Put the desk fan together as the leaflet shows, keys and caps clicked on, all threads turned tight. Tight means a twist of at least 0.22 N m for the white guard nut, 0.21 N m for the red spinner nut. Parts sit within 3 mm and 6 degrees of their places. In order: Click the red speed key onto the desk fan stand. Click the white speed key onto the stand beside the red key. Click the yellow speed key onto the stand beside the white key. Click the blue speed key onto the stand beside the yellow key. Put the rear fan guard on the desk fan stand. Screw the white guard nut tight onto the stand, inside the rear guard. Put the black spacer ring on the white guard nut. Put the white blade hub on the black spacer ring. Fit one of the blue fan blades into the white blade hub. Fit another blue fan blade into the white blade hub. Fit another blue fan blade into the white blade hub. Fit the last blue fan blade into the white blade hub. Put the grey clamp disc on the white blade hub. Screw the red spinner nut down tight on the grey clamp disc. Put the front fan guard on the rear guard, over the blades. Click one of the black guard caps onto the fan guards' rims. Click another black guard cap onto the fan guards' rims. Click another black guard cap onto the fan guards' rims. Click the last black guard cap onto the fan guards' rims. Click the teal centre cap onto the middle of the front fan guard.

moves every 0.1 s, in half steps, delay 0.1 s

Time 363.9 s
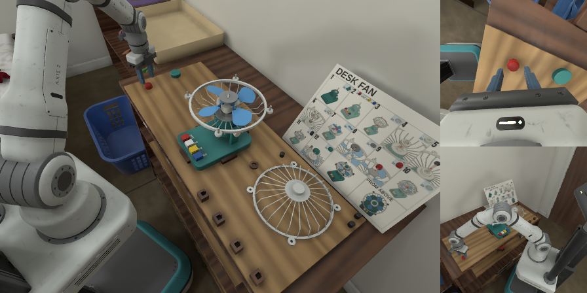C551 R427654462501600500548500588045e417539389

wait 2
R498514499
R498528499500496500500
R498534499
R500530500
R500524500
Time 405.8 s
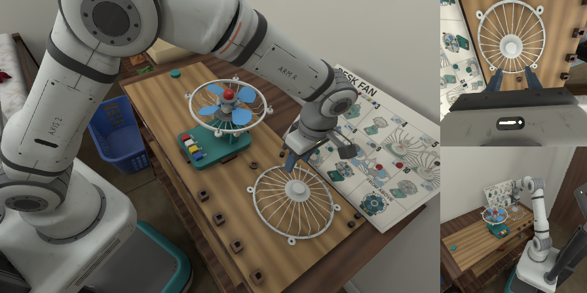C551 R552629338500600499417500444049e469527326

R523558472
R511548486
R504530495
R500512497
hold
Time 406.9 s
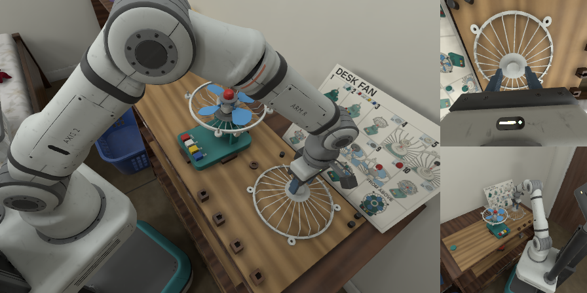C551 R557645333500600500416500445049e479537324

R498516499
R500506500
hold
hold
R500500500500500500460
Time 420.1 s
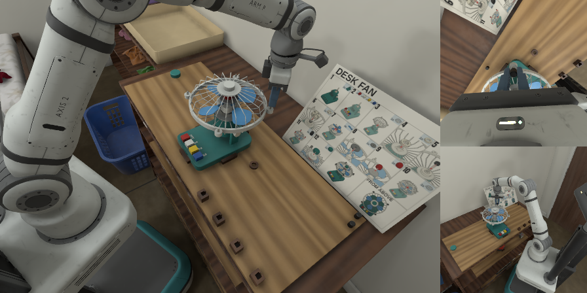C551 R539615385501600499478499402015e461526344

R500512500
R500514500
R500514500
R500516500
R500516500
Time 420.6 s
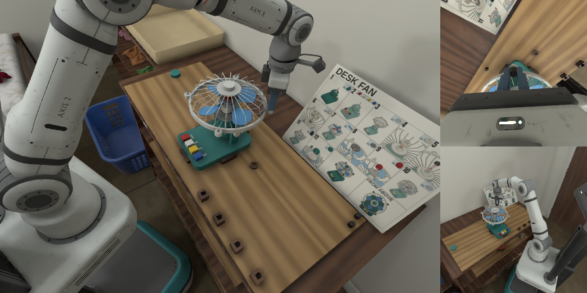C551 R539618385501600499478499403015e462527344

R500514500
hold
R499506502
R499500502
R499496502
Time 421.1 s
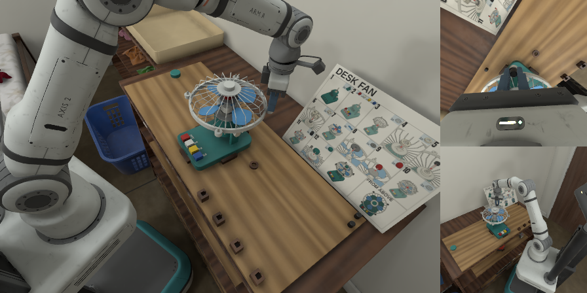C551 R539619385501600499478499403015e462527344

R499494502
hold
hold
R500496500
R500498500500500500511
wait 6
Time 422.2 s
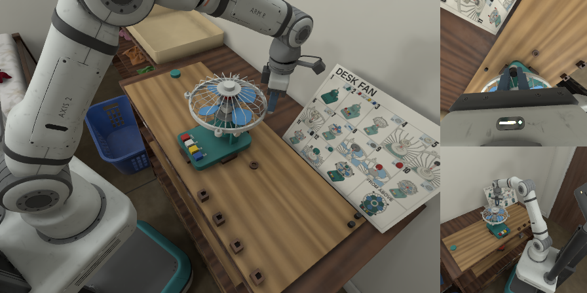C551 R539619385501600499478499403018e462527344

hold
R500498500
R498478499
R498456499500500500503
R502458497
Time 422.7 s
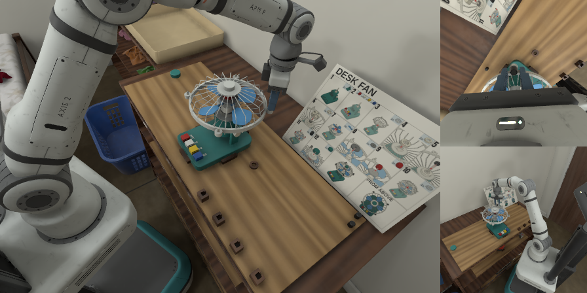C551 R539615385501600499478499403029e461527344

R509478492500498500500
R521500478
R533516463501498498500
R549530449500498497500
R560540437500498497500
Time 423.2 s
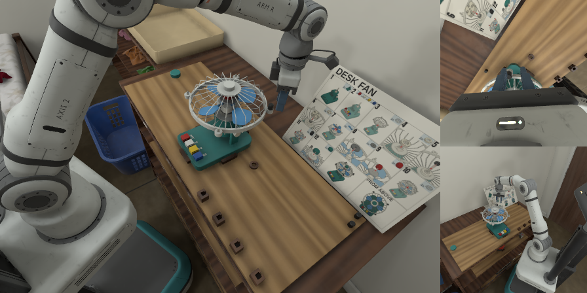C551 R546615377502600499479499402029e465528341

R563544433501498496500
R565544431499496494500
R563544433498496496500
R565544434498498496500
R565544431499498494500
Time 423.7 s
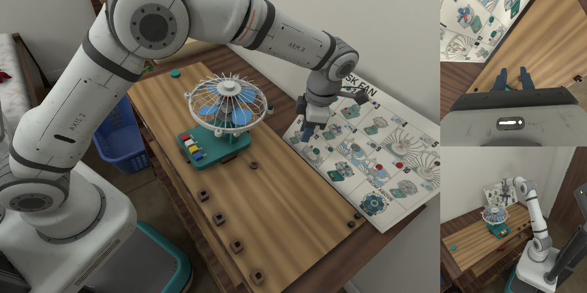C551 R562626361505600499482499402029e474534337

R563544433499496494500
R563544433
R563546433500496497500
R563546433499496494500
R563546433
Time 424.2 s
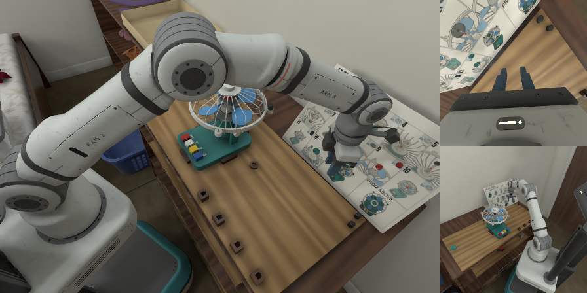C551 R581639340508600498486499401029e490550328

R563546433499498494500
R562546434499496494500
R555542441
R549538449500498497500
R539530462
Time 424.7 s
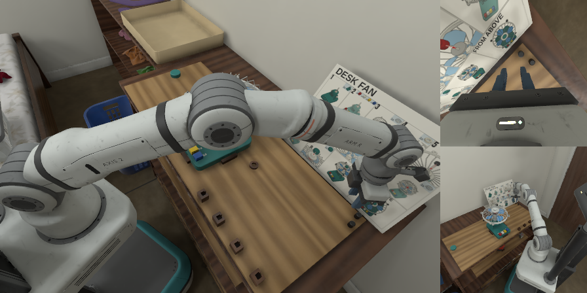C551 R597651323511599498488500401029e501569320

R525522474500498497500
R512512487
hold
hold
hold
hold
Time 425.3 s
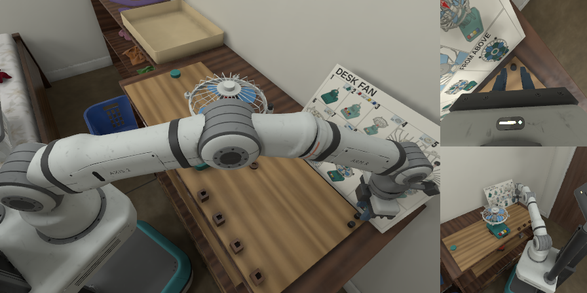C551 R601654320512599498489500401029e503575318

R500518500
R500534500
R500536500
R500524500
R500512500
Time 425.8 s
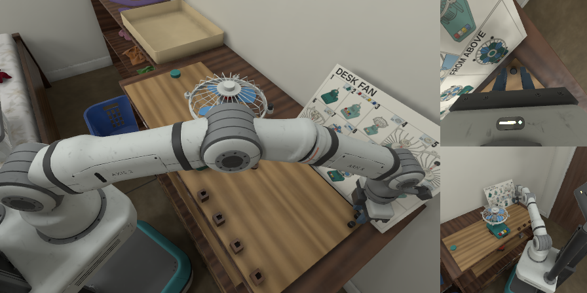C551 R601660320512599498489499401029e504577318

R500504500
hold
R500498500500500500471
R500500500
hold
hold
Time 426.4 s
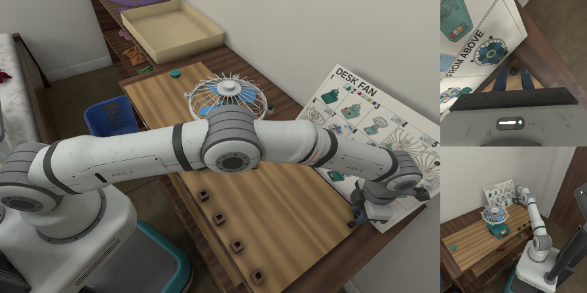C551 R601662320512599498489499401025e504578318

hold
hold
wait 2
R494478501500498500500
R486458499500496500500
R463448499499488502500
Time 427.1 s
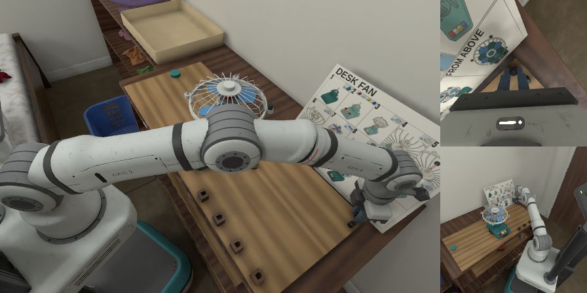C551 R600660320512599498489499401015e504576318

R439450501499478502500
R422450504499472502500
R411450505500468503500
R410454507499466504500
R408456508499466504500
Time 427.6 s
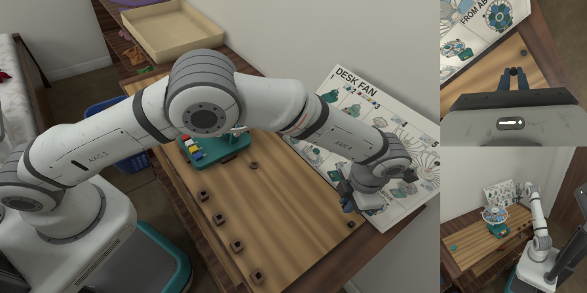C551 R583647321512599500511499401015e492551318

R406456512500464503500
R405458516500464503500
R406460522500464503500
R408460526500464503500
R410460530500462503500
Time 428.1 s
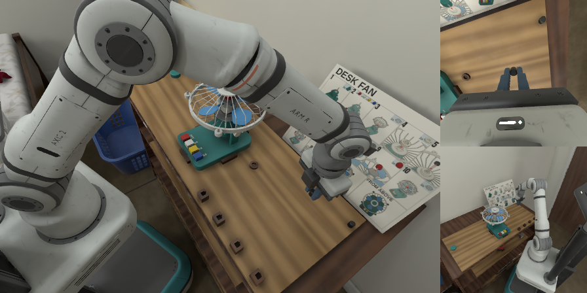C551 R555634325509600504546499411015e468526319

R411462535500462503500
R413464542500462503500
R415464546502462501500
R417464550502462501500
R419466554500462500500
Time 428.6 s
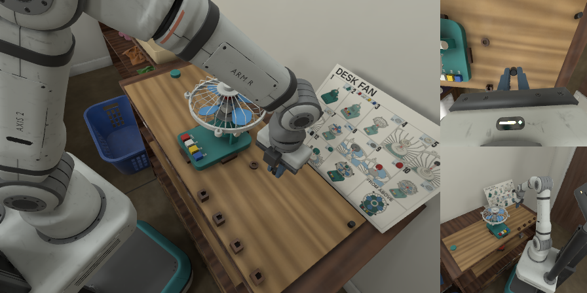C551 R531624336507600507574499433015e448515321

R421468558502464501500
R421468561502464501500
R426470562503464500500
R430474563503466500500
R441480555503470500500
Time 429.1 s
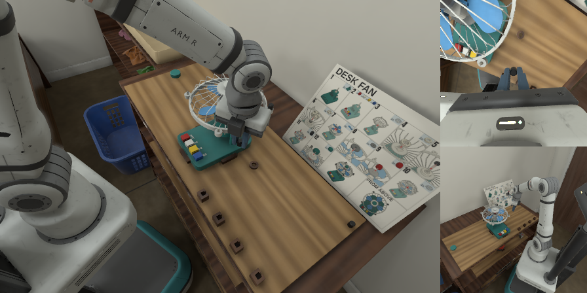C551 R512616350505599509591499459015e433510322

R453486545502476501500
R469496531502484501500
R481506518502490501500
R491506508
hold
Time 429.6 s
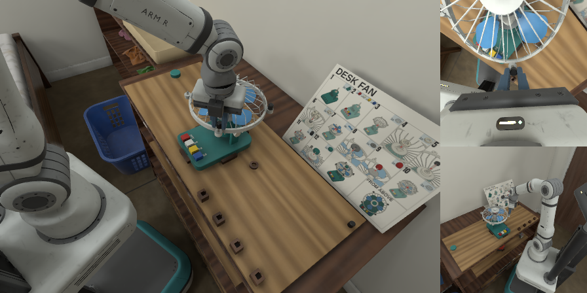C551 R500614360503599511598500478015e425508322

hold
hold
R500504500
R500508500
R502510501
R501512498
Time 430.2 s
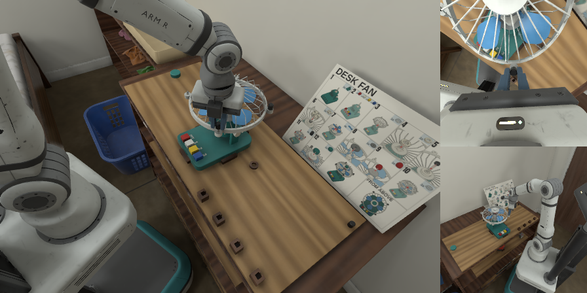C551 R500615361503599511598500478015e426508323

R500514500
R500516500
R500518500
R498516499
R498514499
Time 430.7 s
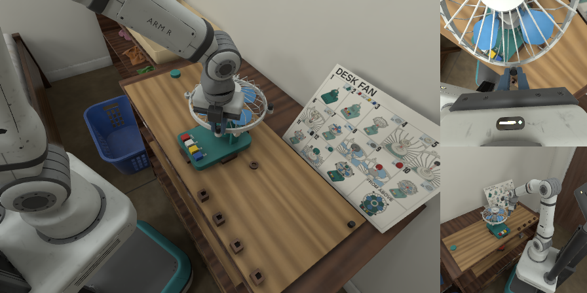C551 R500619361503599511598500478015e428508324

hold
R500506500
R500500500
R500496500
R500494500
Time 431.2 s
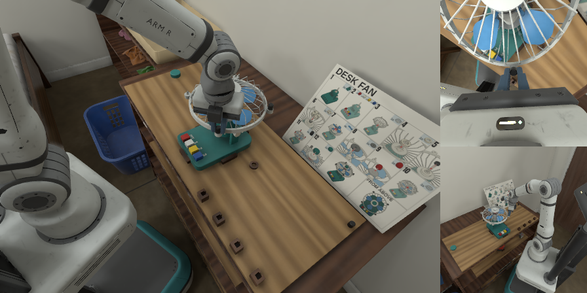C551 R500619361503599511598500478015e428509324

hold
hold
R500496500
R500498500501500498511
R500500500
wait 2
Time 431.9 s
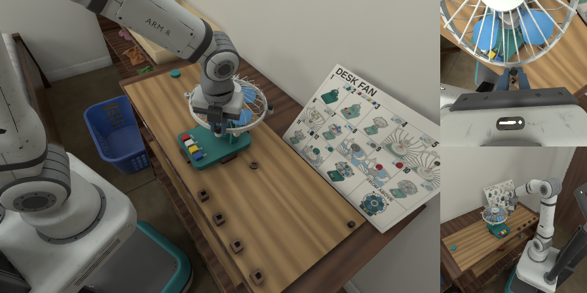C551 R500619361504599511598499478022e428508323

R500496497
R501480496
R505466494499500502503
R516468482
R531480469
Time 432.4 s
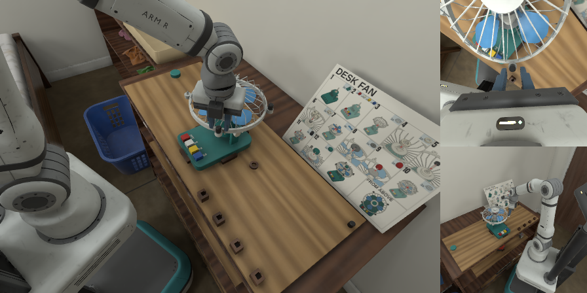C551 R502613359503599511598499478029e426508322

R547496451497500500500
R560510437497502500500
R568522433497502500500
R571526433497502500500
R571530436497502500500
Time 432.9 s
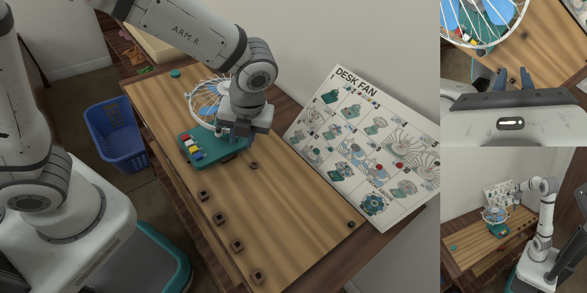C551 R518616343502600509597500477029e438511321

R573534440496502499500
R576538442494502501500
R578538446
R579540452496502499500
R580540457
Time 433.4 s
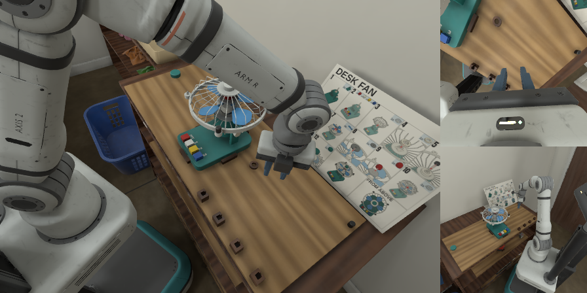C551 R537625328501600506597501476029e454518319

R583542463496502499500
R587544465
R588544474497502500500
R588542476497502500500
R587544481496502499500
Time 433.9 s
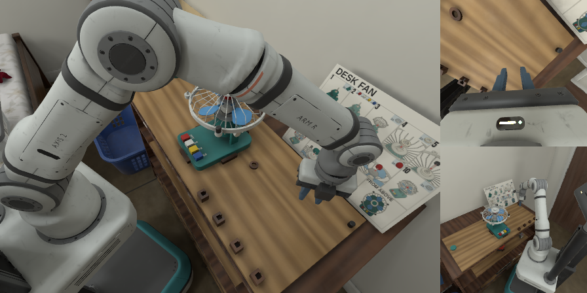C551 R562638318500600503596501474029e480536316

R588546484
R590544488497502498500
R588544489
R580542490497502500500
R569536492
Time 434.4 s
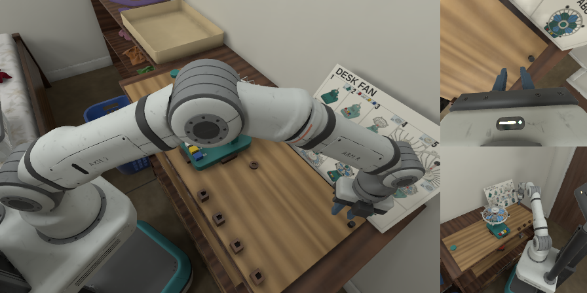C551 R583649315500600501596500472029e494555315

R554530495
R535522497498500499500
R518512499
hold
hold
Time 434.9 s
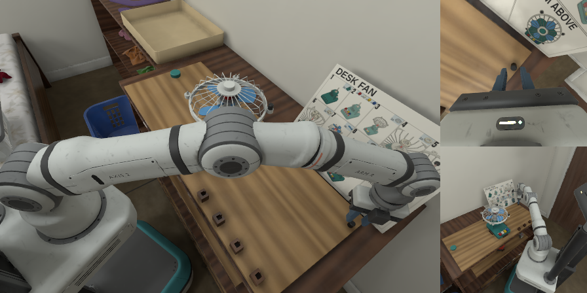C551 R594655314500600499596500472029e504576315

hold
R500516500
R502534501
R502536501
R500526500
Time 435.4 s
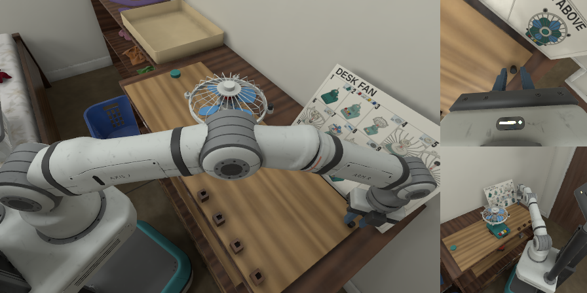C551 R594660314500600499596500472029e504578315

hold
R500502500
R500500500
R500500500500500500471
hold
hold
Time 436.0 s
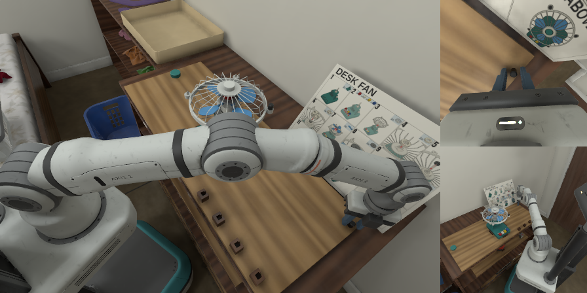C551 R594662314500600499596500472023e505579315

hold
hold
hold
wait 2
R498472503
R493444510
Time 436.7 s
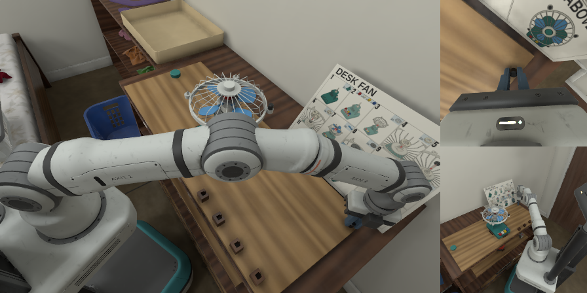C551 R594661314500600499596500472015e505579315

R481426526
R469426541500500500500
R459426554
R454428561
R453434565500498500500
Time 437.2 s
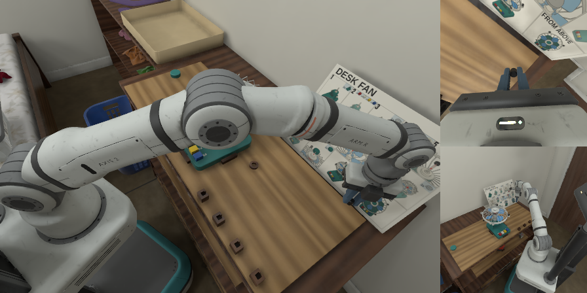C551 R587642324501600499596499472015e498562319

R452440567
R450442570
R448444569
R447446570500498503500
R447448573
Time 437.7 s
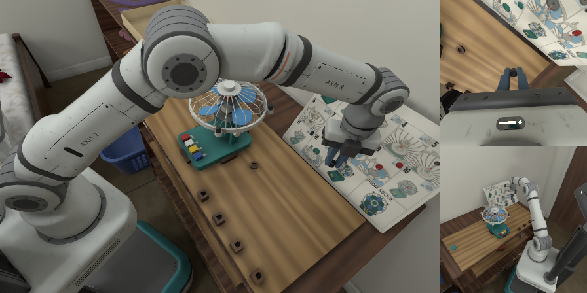C551 R572624345501600499596499473015e483541329

R447452573
R446454575500498500500
R446454575
R445456576
R445458576502498501500
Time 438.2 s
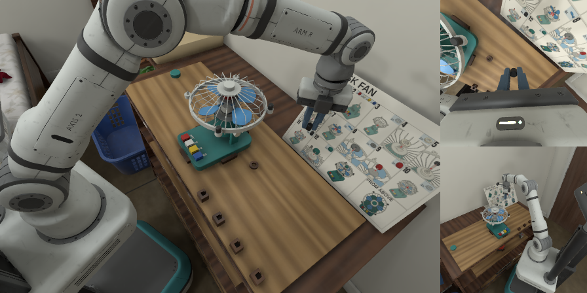C551 R558613363501600499597499474015e473533335

R445460576
R443462575
R442464577500498500500
R443468579
R443470579
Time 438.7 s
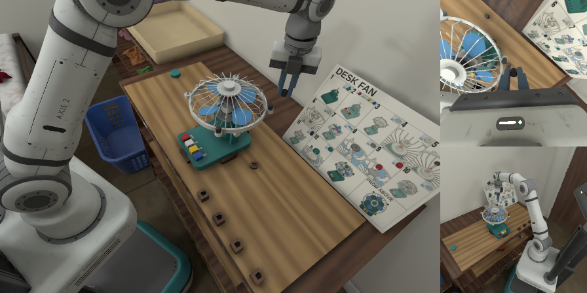C551 R541602387501600499597499476015e460526344

R443474579500498503500
R441476581
R440482583
R440488583500498500500
R443500579
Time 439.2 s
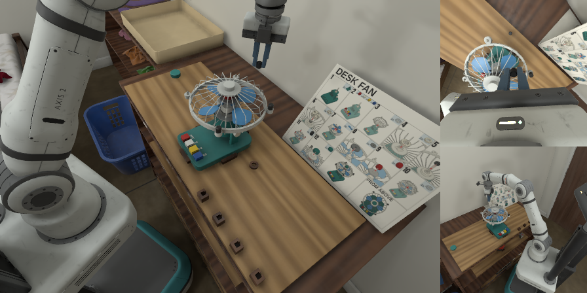C551 R525596409501600499597499477015e453525352

R447514573
R458528559
R469540544
R481554526502498501500
R492562511
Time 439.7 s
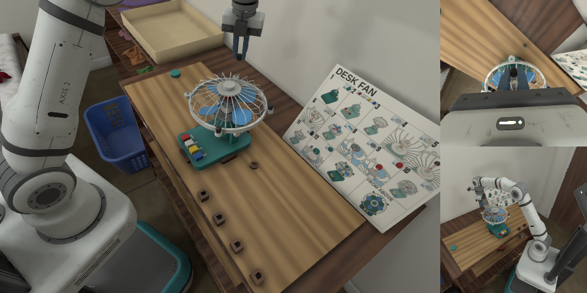C551 R515605424500600499598499478015e451527359

R498554503
R500542500
R498522499
hold
hold
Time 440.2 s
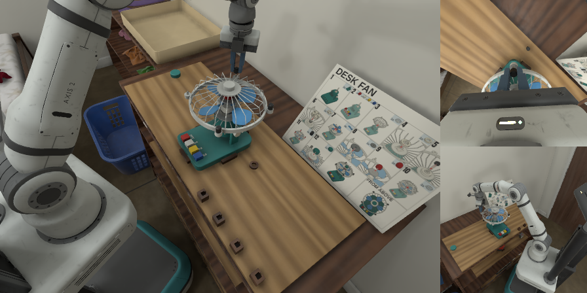C551 R515614424500600499598500479015e452529361

hold
R500504500
R501508498501500498500
R501510498
R500510500
